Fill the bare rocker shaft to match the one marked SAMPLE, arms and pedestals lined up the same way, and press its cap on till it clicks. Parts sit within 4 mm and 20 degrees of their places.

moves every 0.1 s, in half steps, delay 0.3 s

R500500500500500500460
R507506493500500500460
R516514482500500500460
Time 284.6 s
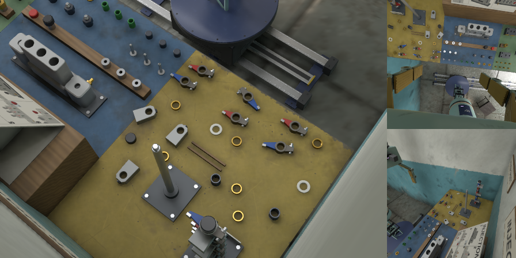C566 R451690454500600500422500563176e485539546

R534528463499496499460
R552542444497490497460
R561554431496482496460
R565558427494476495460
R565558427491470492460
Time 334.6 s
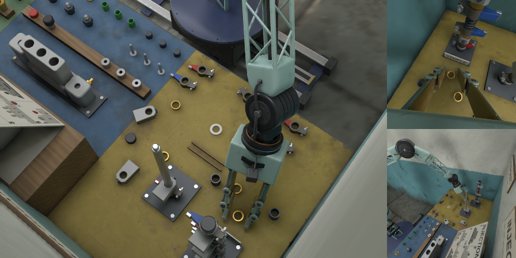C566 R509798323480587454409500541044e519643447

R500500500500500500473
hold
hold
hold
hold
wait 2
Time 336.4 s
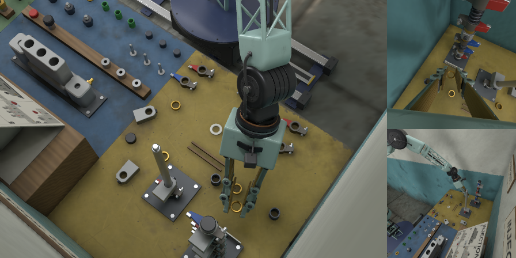C566 R506769324487587453404499526026e513623454

R466420513503478497500
R462422514503478497500
R459422514503476497500
R458420516501476499500
R454414517501474499500
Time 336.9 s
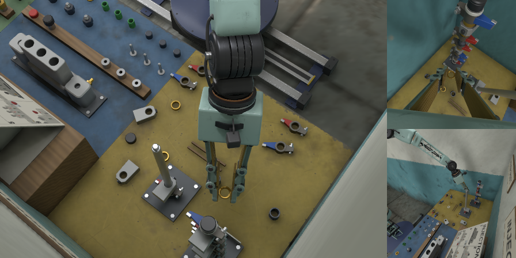C566 R498749327496588453400500507026e503607462

R453412519501472499500
R451406517500472497500
R448404520500472497500
R443408523498470496500
R437416523497472497500
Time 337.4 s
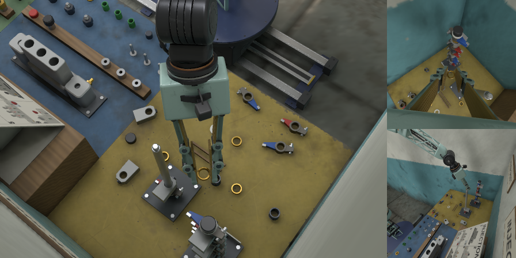C566 R487729331506588453401499487026e492594472

R430442525497476497500
R429466527499482499500
R441490522
R462502514
R483502506500500500500
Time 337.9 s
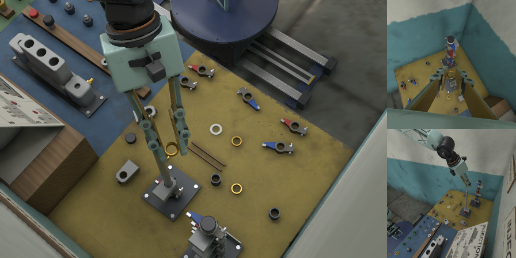C566 R471712338517587453406500466026e479585481

R494502503
hold
hold
R501508499
R501514499
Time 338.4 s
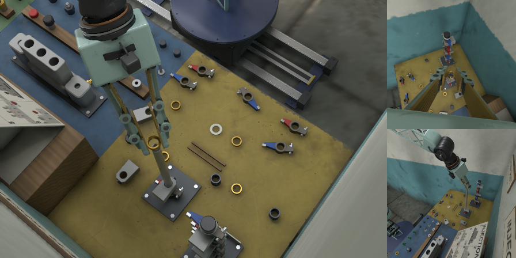C566 R466712340518586453407500464026e475585482

R501520499
R500518500
R500518500
R500518500
R500518500
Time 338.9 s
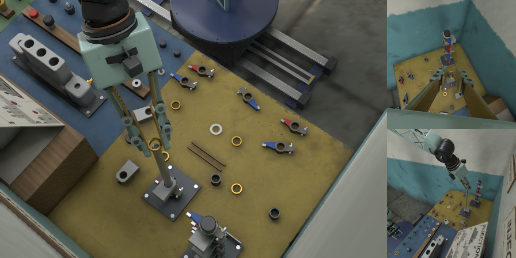C566 R466715340518587453407500464026e475586481

R500518500
R500520500
R500526500
R500542500
R500562500
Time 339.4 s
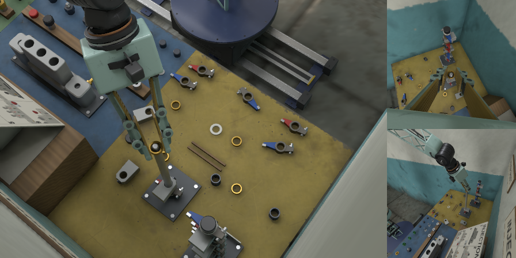C566 R466721340518587453407500464026e475588479

R500586500
R500600500
R500606500
R500608500
R500608500
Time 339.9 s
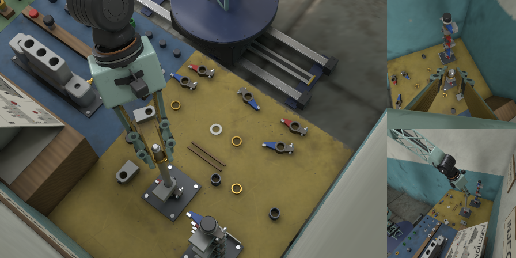C566 R466737340518587454407501464026e473596473

R500606500
R500600500
R501590501
R501572501
R500558500
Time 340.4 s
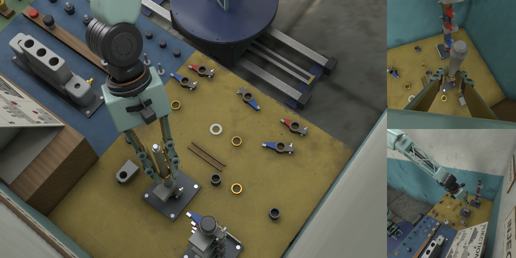C566 R466767340518587454407501464026e471611464

R500538500
R500524500500500500515
hold
R500504500
hold
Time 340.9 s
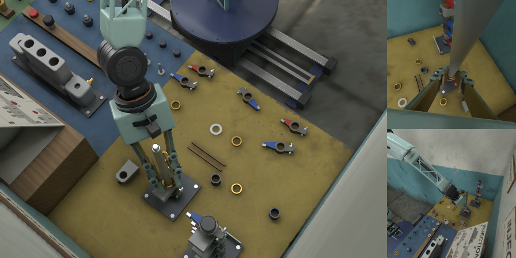C566 R466778340518586453407500464026e470620459

hold
hold
hold
R495492514
R487480534
R478460562
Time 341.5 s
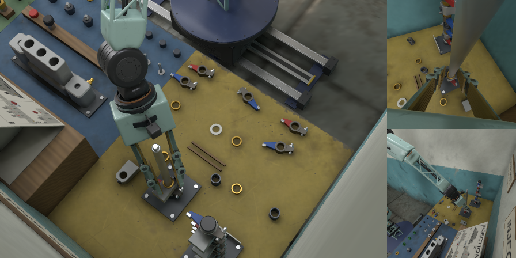C566 R466778340518587453407500464042e470620459

R480450577501496501504
R515460577504488501500
R560478564506478503500
R598500542507472501500
R613510526507468501500
